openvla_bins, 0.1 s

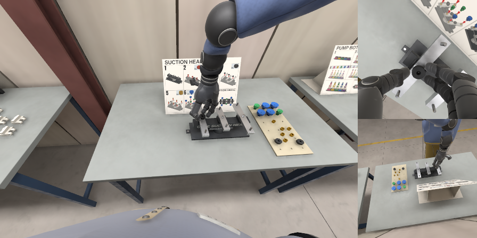R 108 -20 605, 0 66 76, 76 -49 42, 30, tips 0 -27 177, 15 25 178, -15 26 179. Base. Camera 576, 0 -66 -76

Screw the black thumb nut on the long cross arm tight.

129 128 128 128 105 100 51 128 128 128 128 128 128 128 128 128 128 128 128
